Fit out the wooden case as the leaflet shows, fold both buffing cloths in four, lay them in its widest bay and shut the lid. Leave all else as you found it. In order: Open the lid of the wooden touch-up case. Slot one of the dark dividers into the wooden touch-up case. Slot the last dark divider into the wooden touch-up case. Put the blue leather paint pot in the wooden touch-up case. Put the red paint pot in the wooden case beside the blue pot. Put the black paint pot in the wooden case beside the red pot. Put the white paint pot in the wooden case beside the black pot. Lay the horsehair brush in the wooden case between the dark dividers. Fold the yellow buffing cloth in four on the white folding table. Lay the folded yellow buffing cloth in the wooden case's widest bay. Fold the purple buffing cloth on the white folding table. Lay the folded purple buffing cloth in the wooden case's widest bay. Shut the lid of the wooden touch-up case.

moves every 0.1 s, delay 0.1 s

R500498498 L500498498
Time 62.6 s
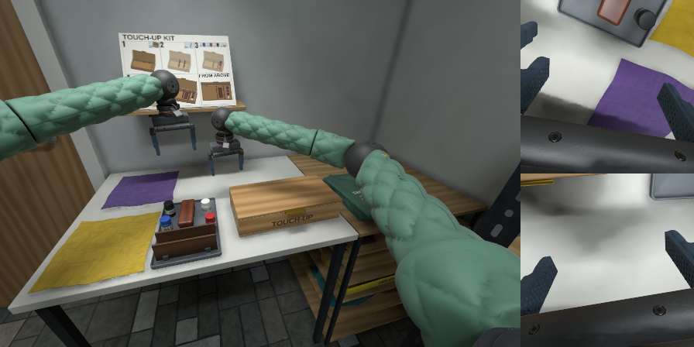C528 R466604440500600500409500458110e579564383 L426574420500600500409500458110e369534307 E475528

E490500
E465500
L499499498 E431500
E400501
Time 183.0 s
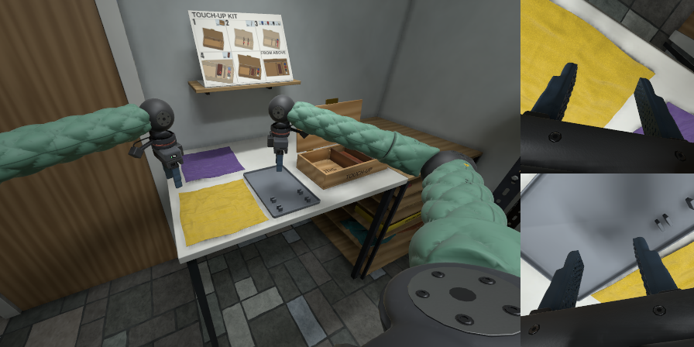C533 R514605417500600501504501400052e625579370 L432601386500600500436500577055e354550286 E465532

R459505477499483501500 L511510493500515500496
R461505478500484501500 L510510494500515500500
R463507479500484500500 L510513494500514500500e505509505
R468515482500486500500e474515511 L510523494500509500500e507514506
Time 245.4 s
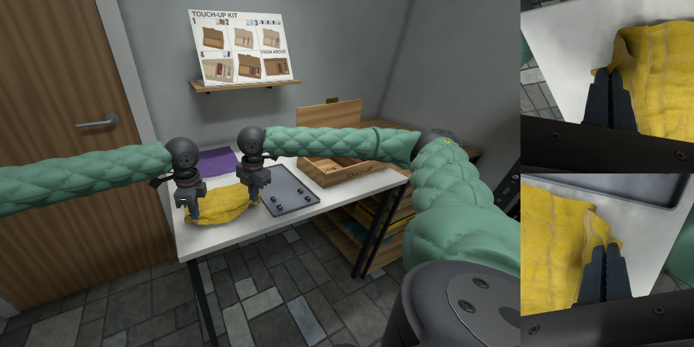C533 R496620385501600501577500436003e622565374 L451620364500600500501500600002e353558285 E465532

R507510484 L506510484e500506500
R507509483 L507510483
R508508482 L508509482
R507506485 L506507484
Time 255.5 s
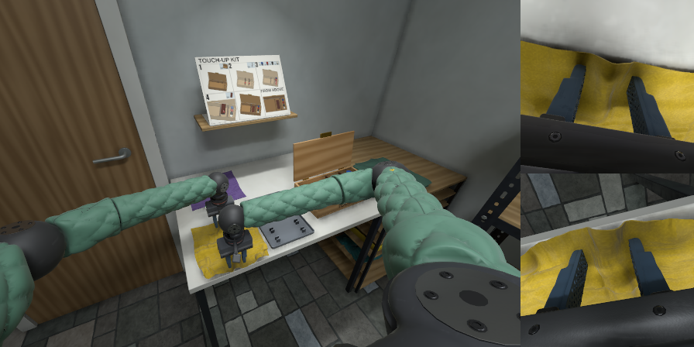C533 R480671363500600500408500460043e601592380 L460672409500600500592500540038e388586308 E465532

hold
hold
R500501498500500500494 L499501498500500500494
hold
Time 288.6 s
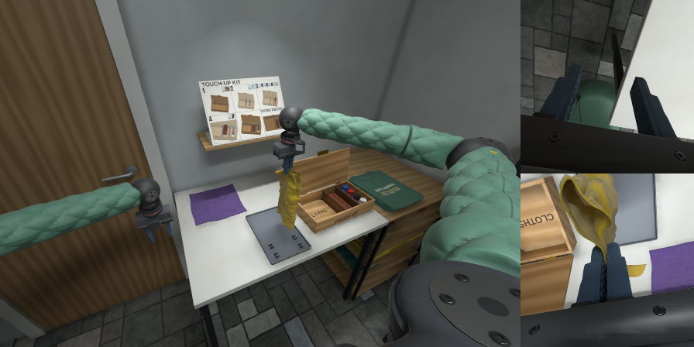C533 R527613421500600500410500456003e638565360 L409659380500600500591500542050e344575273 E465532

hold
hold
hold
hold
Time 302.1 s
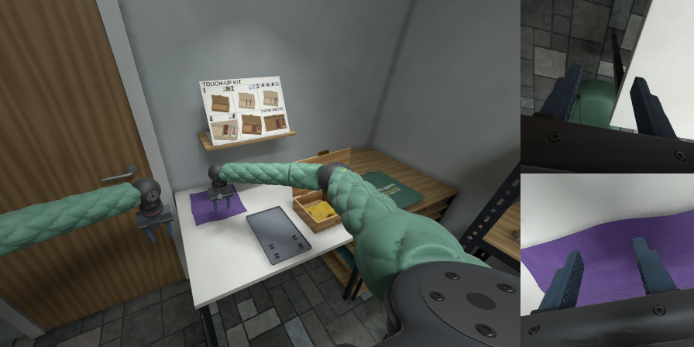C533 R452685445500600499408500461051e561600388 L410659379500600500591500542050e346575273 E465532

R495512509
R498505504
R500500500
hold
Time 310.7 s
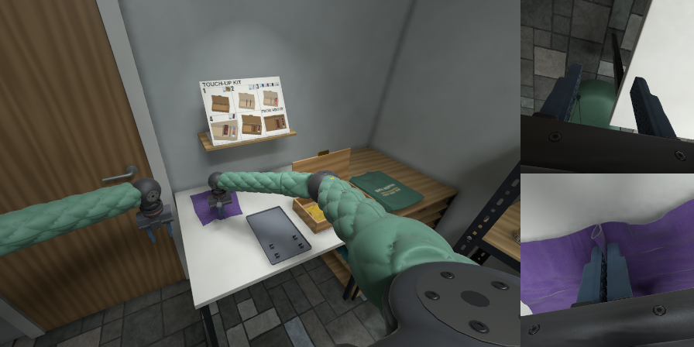C533 R451696448500600500408500462003e557605386 L410659380500600500591500542050e346575273 E465532

R492490491
R487488483
R484489476501502500500
R483493472501503500500
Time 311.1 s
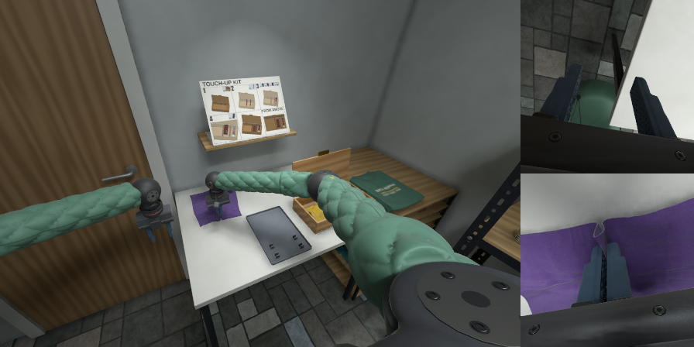C533 R447693443500600500408500462003e557604386 L410659379500600500591500542050e345575273 E465532

R486495470500503500500
R491497469
R498498469e499503499
R505498469500499500500
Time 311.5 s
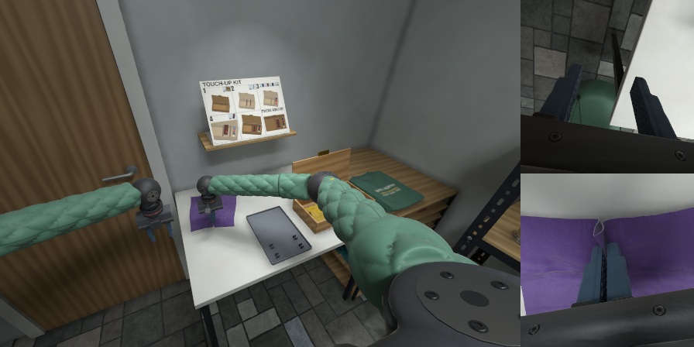C533 R442692431500600501406500465003e558605386 L410659379500600500591500542050e346575273 E465532

R510498469500497500500
R513498469500496500500
R514499469499496500500
R514499470499497500500
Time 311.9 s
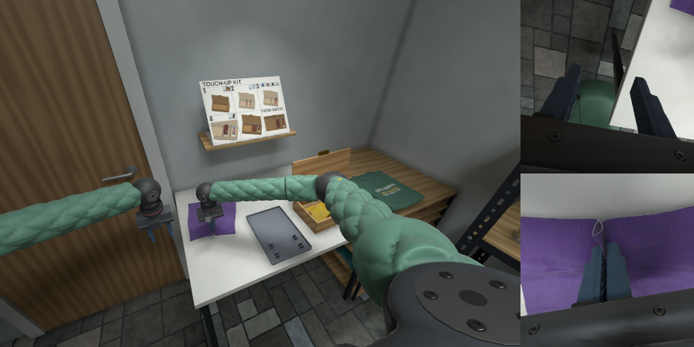C533 R446692418500600501408500461003e567605385 L410659379500600500591500542050e346575273 E465532

R514499471500497500500e510501498
R514499472500496499500e510499499
R515499470500496499500e510501498
R515499470e511503497
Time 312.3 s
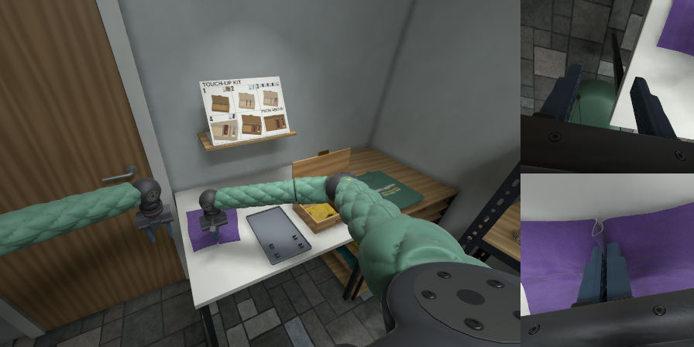C533 R452692407500600501410500457003e572605384 L410659380500600500591500542050e345575273 E465532

R515499471499499500500
R515500471
R515500470500500500500
R516500470
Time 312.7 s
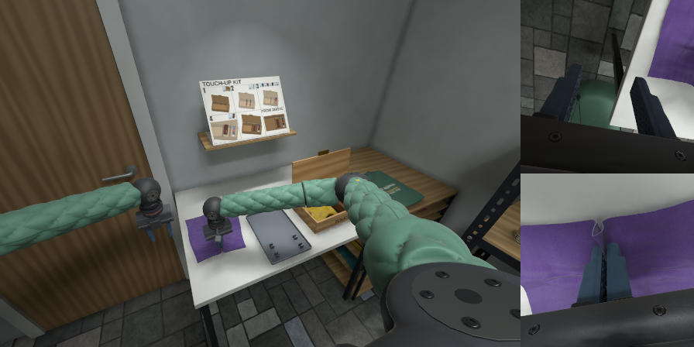C533 R458692395500600500411500455003e580605383 L410659380500600500591500542050e345575273 E465532

R516500471
R516499471e509500497
R515499472500501500500
R515499472
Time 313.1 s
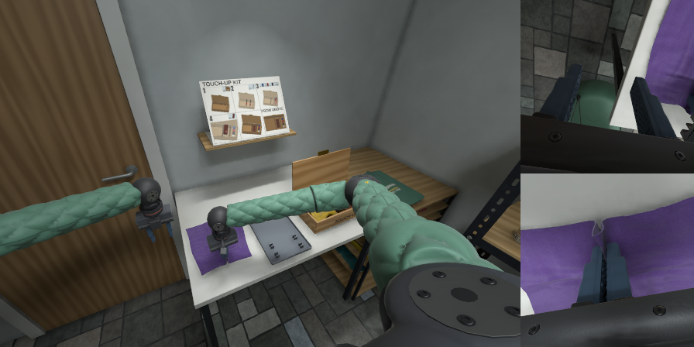C533 R466693382500600501411500455003e589605380 L409659380500600500591500542050e345575273 E465532

R516500470499501500500
R516500471
R515500471500501500500
R514499474
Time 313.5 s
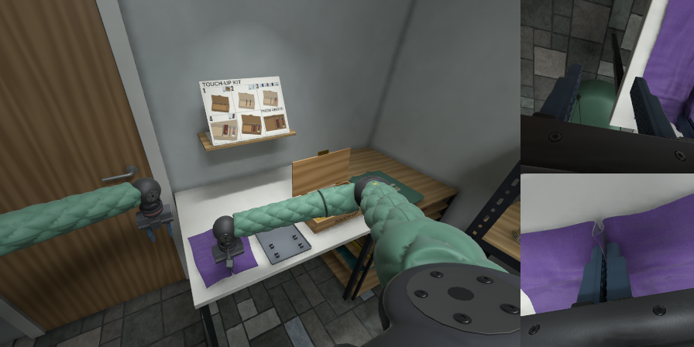C533 R473693370500600500410500456003e595606378 L409659380500600500591500542050e345575274 E465532

R512499478e504500498
R508499483
R506499488
R503499494
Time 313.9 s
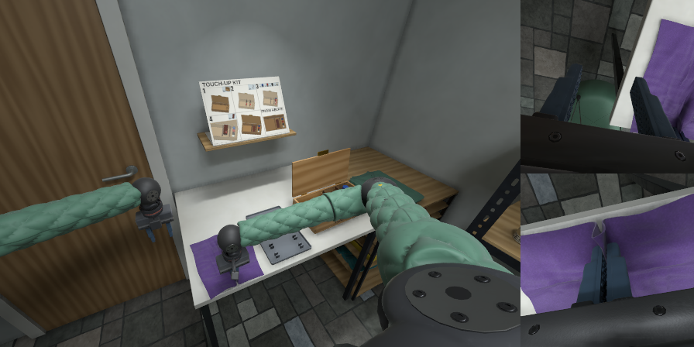C533 R477694361500600500410500457003e598605377 L409659380500600500591500542050e345575274 E465532

hold
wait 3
R500499498
hold
hold
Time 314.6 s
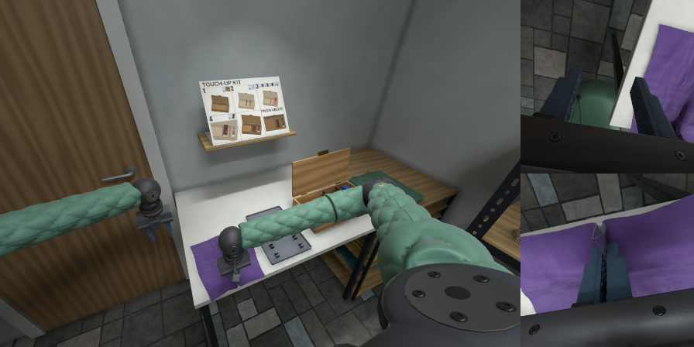C533 R478694361500600500410500457003e598605377 L409659380500600500591500542050e345575274 E465532

R499499499
hold
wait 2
L508501503
L517503509
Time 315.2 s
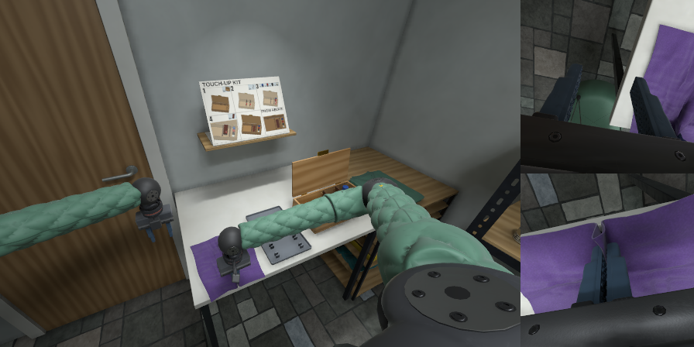C533 R478694361500600500410500457003e598606377 L409659380500600500591500542050e345575274 E465532

L527506514
L531508517
L533509518e531510530
L534508518
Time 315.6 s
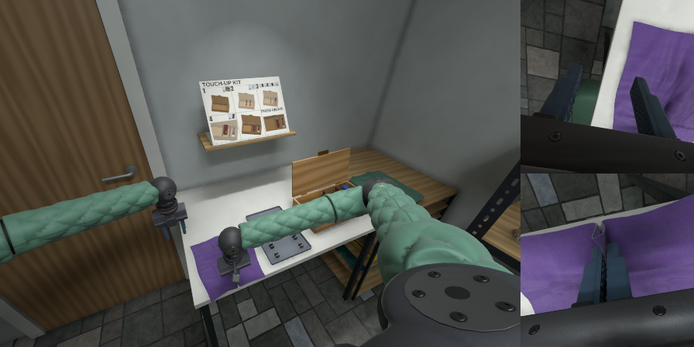C533 R478694361500600500410500457003e598606377 L423663388500600500591500542050e355579284 E465532

L534507518
L533508518
L533508518
L534509518e537512525
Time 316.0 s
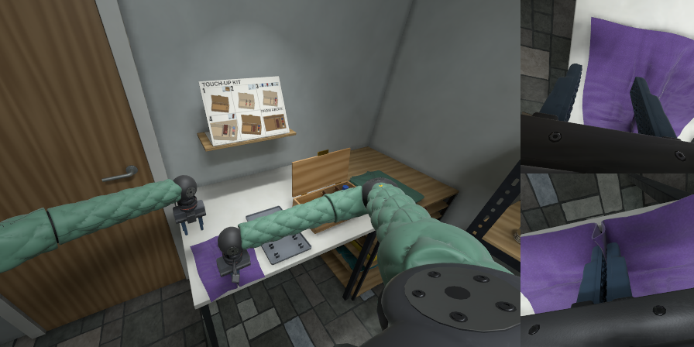C533 R477694360500600500410500457003e598606377 L438668397500600500591500542050e368583294 E465532

L533511518e538511524
L532515517e539515522
L526522513e536520518
L520528509e533522514
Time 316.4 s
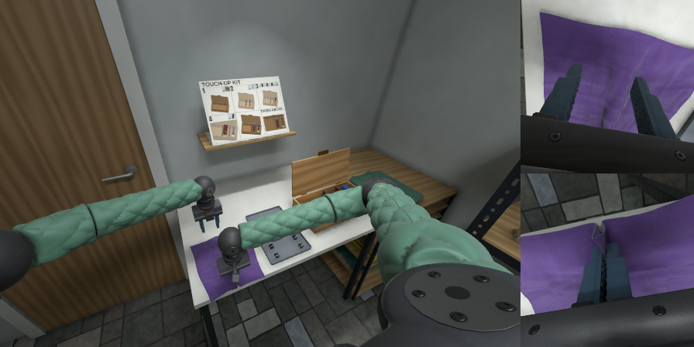C533 R477694360500600500410500457003e597606376 L451675404500600500591500542050e381587302 E465532

L513529506
L509527503
L506520501
L504513500
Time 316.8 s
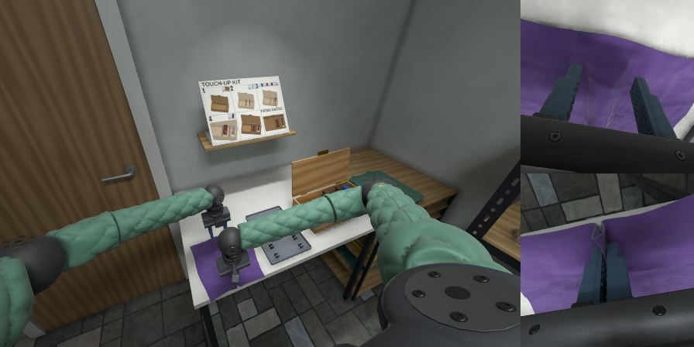C533 R477694360500600500410500457003e597606376 L455687406500600500591500542050e388595304 E465532

L502505500
hold
L500498498
hold
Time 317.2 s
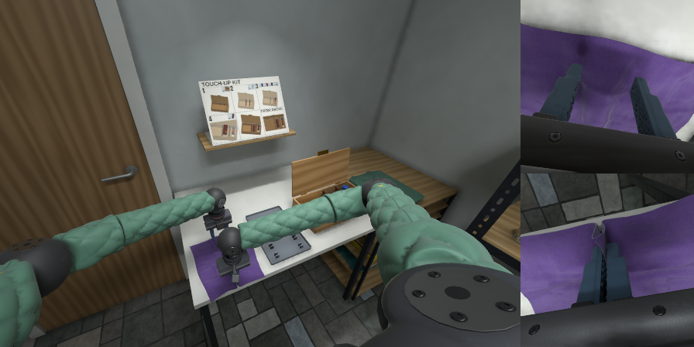C533 R477694360500600500410500457003e597606376 L456689407500600500591500542050e389596305 E465532

hold
hold
L499498499
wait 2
L500499499
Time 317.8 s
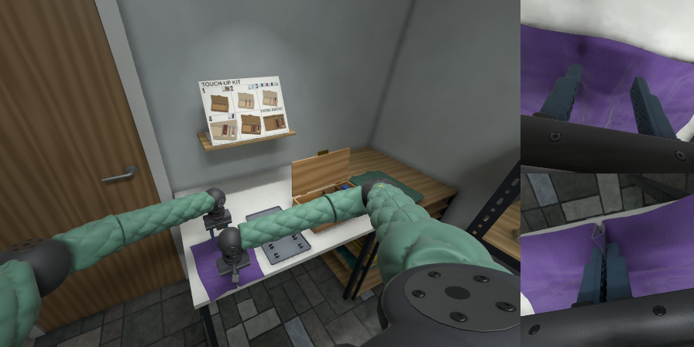C533 R477694360500600500410500457003e597606376 L455689407500600500591500542050e389596304 E465532

hold
hold
L500501498
L501507498
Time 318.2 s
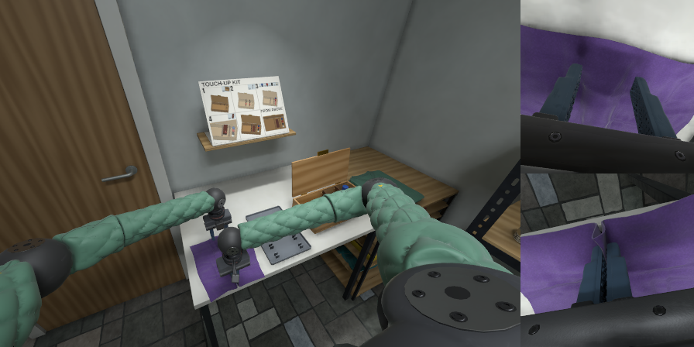C533 R477694360500600500410500457003e597606376 L456690407500600500591500542050e389596305 E465532

L501511498
L500510498
L499508498
L499506498
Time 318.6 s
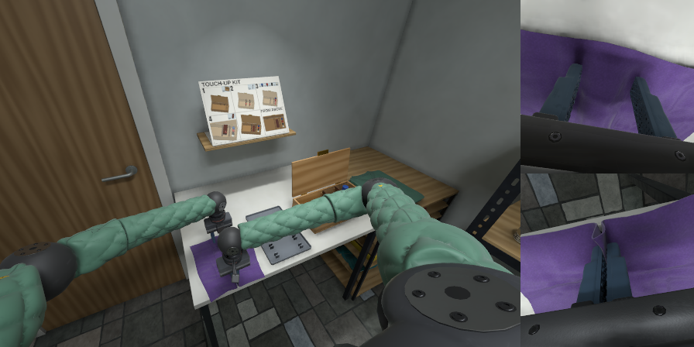C533 R477694360500600500410500457003e597606376 L456695407500600500591500542050e391599304 E465532

L500504499
L500502499
L500501498
L499501498
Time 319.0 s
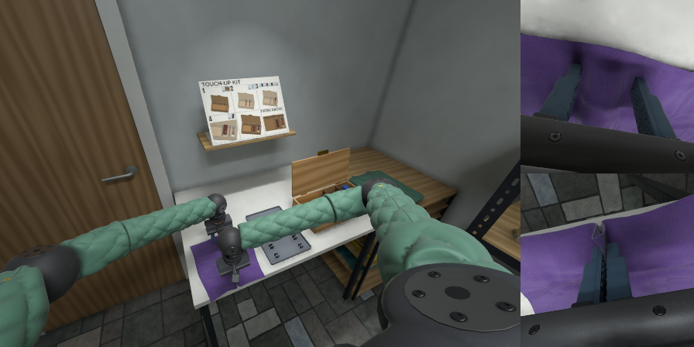C533 R477694360500600500410500457003e597606376 L456696407500600500591500542050e391600304 E465532

L499502498500500500494
hold
hold
hold
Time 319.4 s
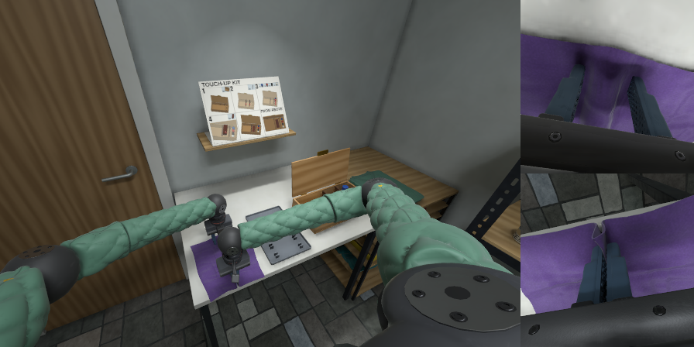C533 R477694361500600500410500457003e597606377 L456697407500600500591500542045e391601305 E465532

L500501499500500500494
R500498499
hold
L499502498
L499501498500500500495
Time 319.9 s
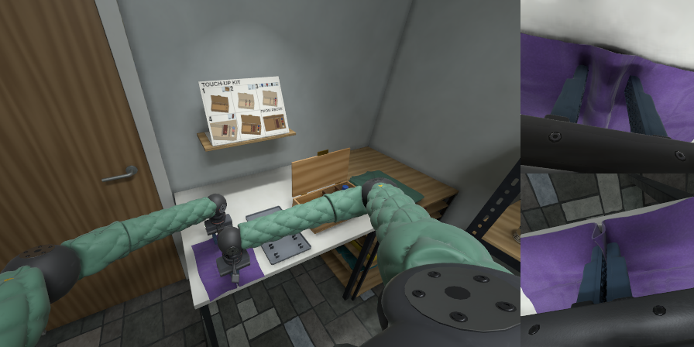C533 R477694361500600500410500457003e597606377 L456696407500600500591500542039e392601305 E465532

hold
hold
hold
L500502498500500500494
L500501498
